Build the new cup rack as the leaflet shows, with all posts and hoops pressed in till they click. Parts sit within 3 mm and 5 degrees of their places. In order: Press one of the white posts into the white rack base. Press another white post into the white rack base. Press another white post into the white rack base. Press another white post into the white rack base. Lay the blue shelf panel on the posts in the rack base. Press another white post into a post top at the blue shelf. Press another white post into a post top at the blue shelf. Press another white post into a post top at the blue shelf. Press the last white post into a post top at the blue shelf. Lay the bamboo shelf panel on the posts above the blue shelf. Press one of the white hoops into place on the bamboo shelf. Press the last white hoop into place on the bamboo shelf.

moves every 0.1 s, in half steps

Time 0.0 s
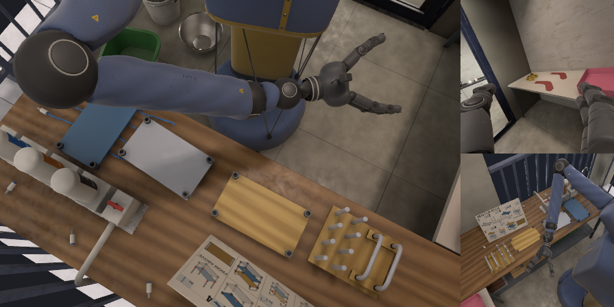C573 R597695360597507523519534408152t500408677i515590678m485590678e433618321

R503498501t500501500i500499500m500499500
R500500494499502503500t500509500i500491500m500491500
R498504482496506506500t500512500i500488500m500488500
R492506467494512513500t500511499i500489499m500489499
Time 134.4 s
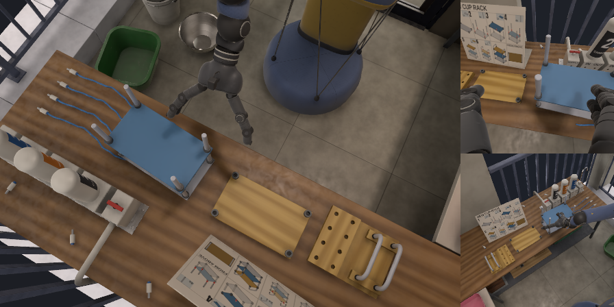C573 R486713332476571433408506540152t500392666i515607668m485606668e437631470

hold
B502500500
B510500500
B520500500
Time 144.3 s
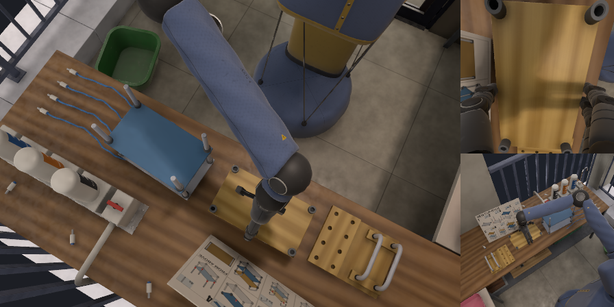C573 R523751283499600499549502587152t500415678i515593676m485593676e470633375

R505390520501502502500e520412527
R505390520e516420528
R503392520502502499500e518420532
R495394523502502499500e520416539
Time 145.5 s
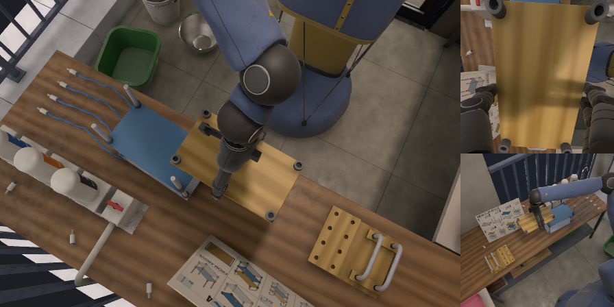C573 R500696304499600499552502586152t500415678i515593676m485593676e465589409

R407484544502502499500e452498551
R407490544e452500551
R407490544501502502500e455502548
R407492544501502502500e457504547
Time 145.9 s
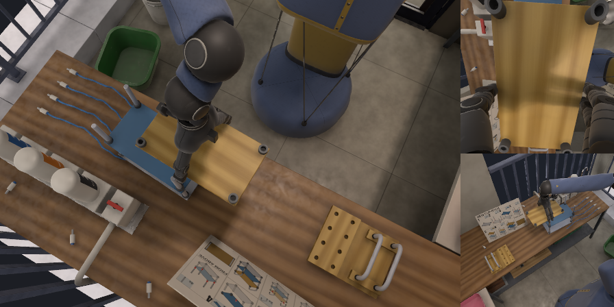C573 R480695313499600499553501585152t500415678i515593676m485593676e454588421

R405494544501504502500e457506547
R405496542e459506546
R407500542e462508543
R414508539e465514538
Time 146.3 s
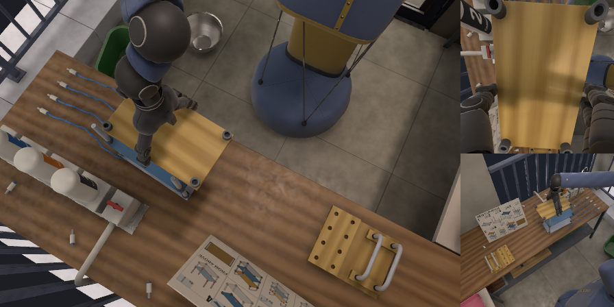C573 R458695323499600499554501584152t500415678i515593676m485593676e445589433

R425514535501502502500e466516531
R449520524e474518518
R477520513e484516503
R495512504e492512496
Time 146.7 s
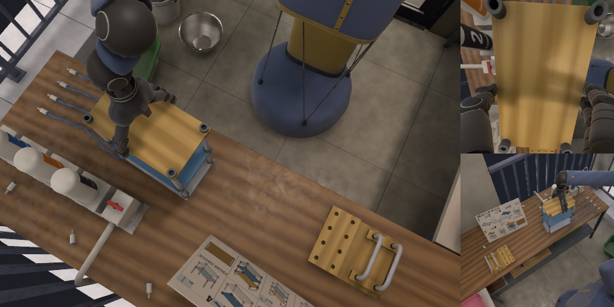C573 R446700328499600499555501584152t500415678i515593676m485593676e439592438

R503500501e496506495
Re499504496
hold
R503496501
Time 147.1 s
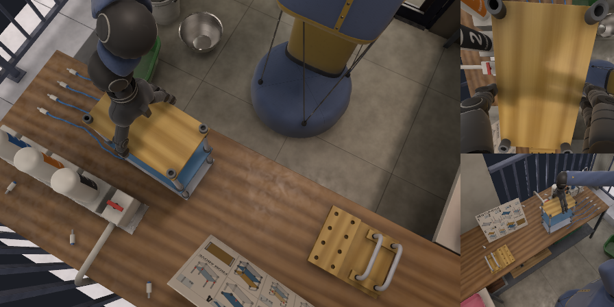C573 R446700328498600499555501584152t500415678i515593676m485593676e439593438

R502502499
R501510497499500498500
R501518497
R503522501
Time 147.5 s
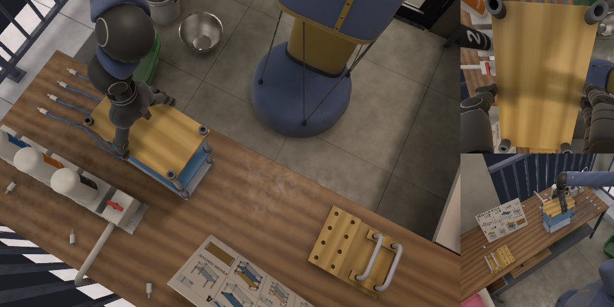C573 R446703328499600499555501584152t500415678i515593676m485593676e438594438

R504518501
R504508501
R504504501
R503502501
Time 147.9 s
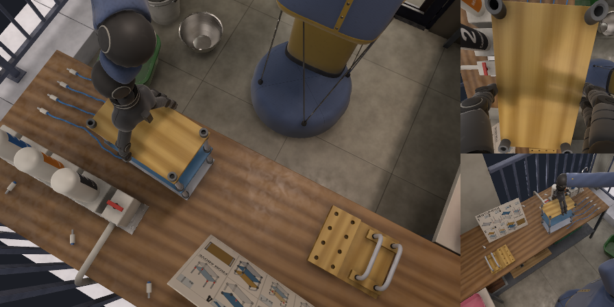C573 R446707328499600499555501584152t500415678i515593676m485593676e436596437

R503500501
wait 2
Rt500511503i500492503m500491503
R503498501t500499500i500499500m500500501
Rt500499500i500501499m500501499
R503496501t500498500i500503498m500502498
Rt500497500i500504498m500503498
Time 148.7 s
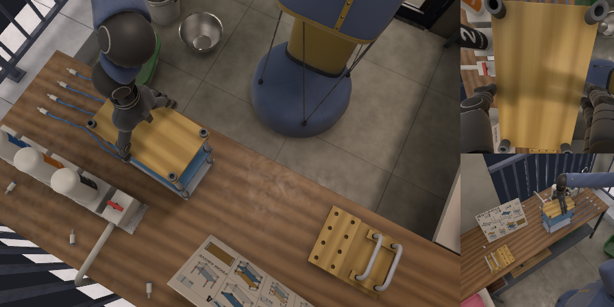C573 R446707328499600499555501584152t500412677i515595674m485595675e436596437

R504492501t500488494i500509495m500508495
R504482501498498501500t500483490i500512492m500511493
R504468501496496501500i500508494m500507495
R509450501496492499500i500502498e509480514
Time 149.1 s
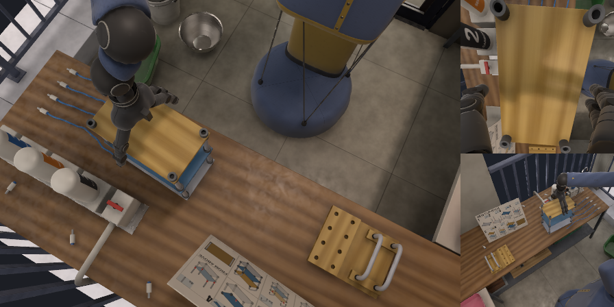C573 R446704328499600498554502584152t500396669i515606668m485605669e437595439

R518440496495488498500i500499501e514476514
R532444489493488498500
R541454483494488500500
R537468485496490499500
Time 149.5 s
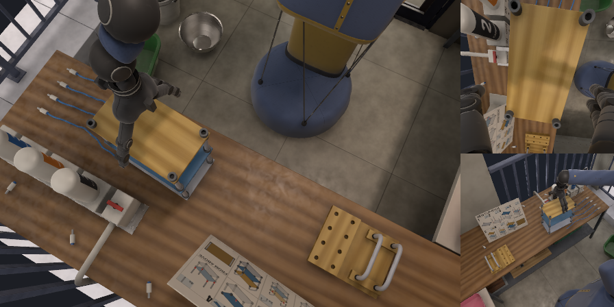C573 R451693325500600493546506589152t500393667i515605668m485605669e440590441

R528480488497494499500
R515490495
hold
hold
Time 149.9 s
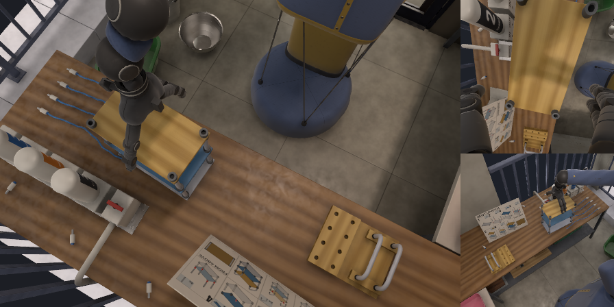C573 R455691324501600492544507590152t500393667i515605669m485605669e441589440

R510482499496496501500t500504503i500497503m500496503
R521470494491492505500t500512508i500489508m500488508
R546464486484486508500t500512508i500488508m500488508
R568468478478482510500t500512506i500486507m500488507e502488518
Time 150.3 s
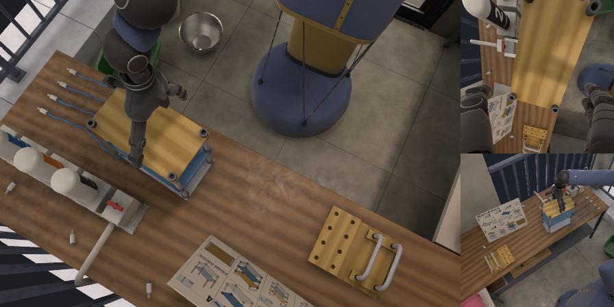C573 R459686322499599486538514592152t500403674i515597675m485597675e442587443

R582476469474480509500t500511502i500486503m500487503e501492515
R588484467471478508500t500508501i500487501m500487501e494500508
R591492463471476508500t500503500i500488500m500488500e491506503
R592496465470476506500t500499500i500489500m500488500e489510500
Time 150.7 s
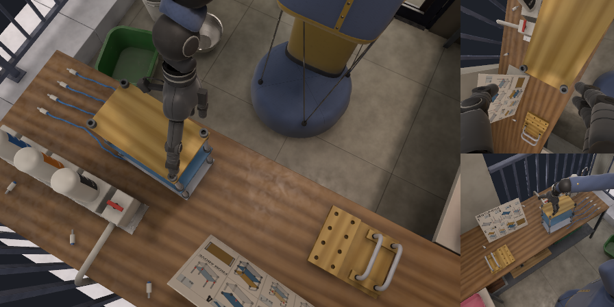C573 R477682313495594466521534592143t500414677i515579678m485580678e443585445

R594500465470476504500t500505500i500488500m500488500e488516496
R592500465469476503500t500511500i500488500m500488500e487520492
R591502463468476501500t500512500i500488500m500488500e485522488
R591502463468478501500t500510500i500488500m500488500
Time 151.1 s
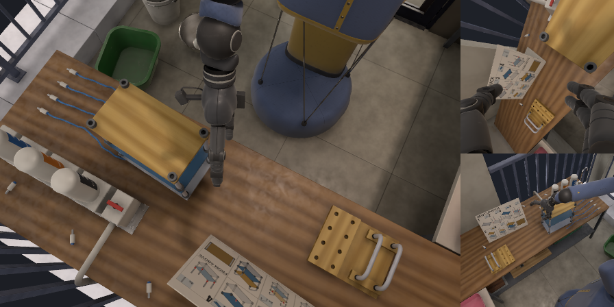C573 R496682305500584446504554584119t500423677i515565678m485565678e442587443

R591502463468478499500t500509500i500488500m500488500
R591504463470476498500t500509500i500488500m500488500e482536474
R590504461476474498500t500510500i500488500m500488500e490532467
R594504460484474497500t500511500i500488500m500488500e501530455
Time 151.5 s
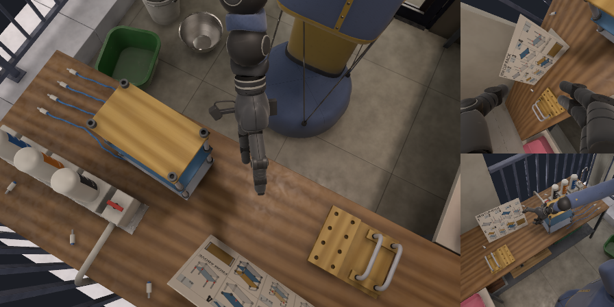C573 R516683296510571431491570571093t500435677i515550678m485550678e441591436

R595510458492476496500t500511500i500488500m500488500e511528443
R596516455497474499500t500511500i500488500m500488500e521524433
R595526456500474500500t500510500i500490500m500489500e524528430
R592532454500474500500t500511500i500495500m500495500e525532427
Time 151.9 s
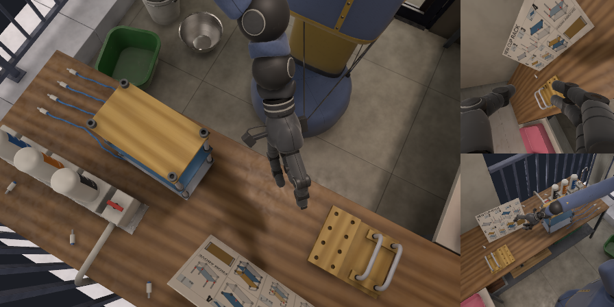C573 R536687286523569432479572566065t500448677i515536678m485536678e447595422

R591542457500474500500t500512500i500497500m500497500e526540425
R586548456500474500500t500512500e526544425
R583558458500474500500t500501500i500498500e526550425
R577564460500474500500t500505499i500494499m500494499e525552427
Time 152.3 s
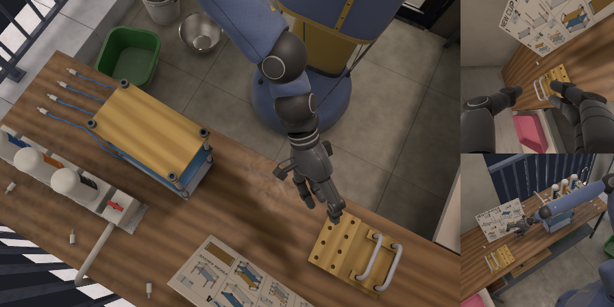C573 R554697276535570438466571562050t500461677i515533678m485533678e454602406

R571570462500474500500t500505500i500499500m500499500e526558429
R568574465500476500500t500508498i500496499m500496499e526562431
R564580466500476500500t500515497i500492498m500491498e526568431
R562580465498474501500t500501500i500502500m500502500e530568434
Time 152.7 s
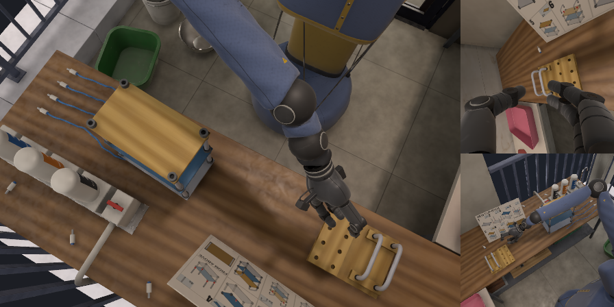C573 R569713268546571446455571555035t500469675i515527677m485528677e461614391

R559582464498474501500i500505501m500505501e536570434
R562582465500476500500e541570437
R562582465500476500500e545570437
R561582468500476500500e551570439
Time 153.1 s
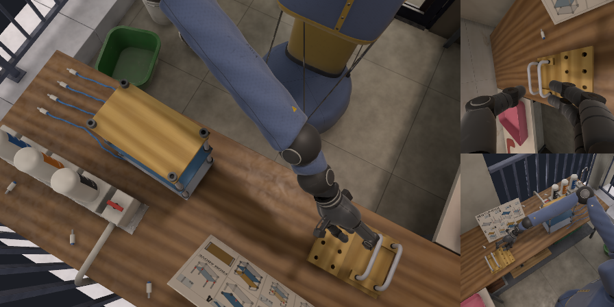C573 R583732260555571456445570545043t500467676i515532678m485532678e470627377

R557576469498478501500
R553568470499478503500
R541550477501484504500
R527530486502490506500
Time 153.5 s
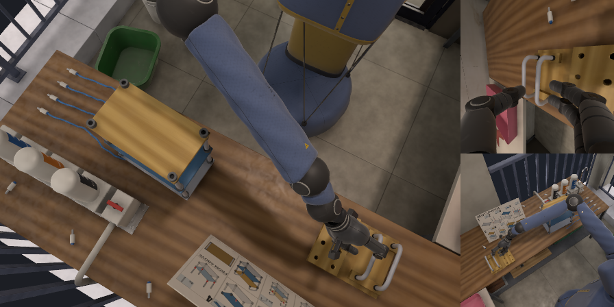C573 R593747254560572465438569536043t500467676i515532678m485532678e481638367

R513512495
R504502501501500502500
hold
hold
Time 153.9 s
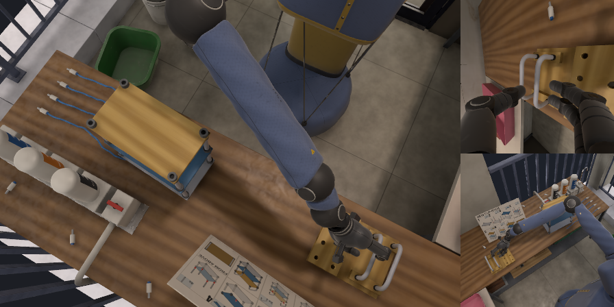C573 R595748254559573467436568536043t500467676i515532678m485532678e484639365

R511506496t500504500i500496500m500496500
R519516493i500495500m500495500
R524522491t500504500i500495500
R526522489t500504500i500495500m500495500
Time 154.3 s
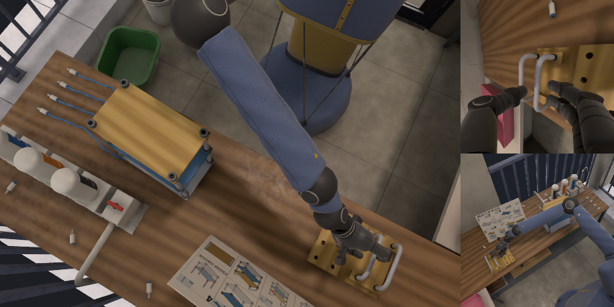C573 R598752252559573467436568536035t500470676i515528678m485528678e487642364

R523520492t500504500i500495500m500495500
R515514495t500504500i500495500m500495500
R508506497t500504500i500495500m500495500
Rt500504500i500495500m500495500
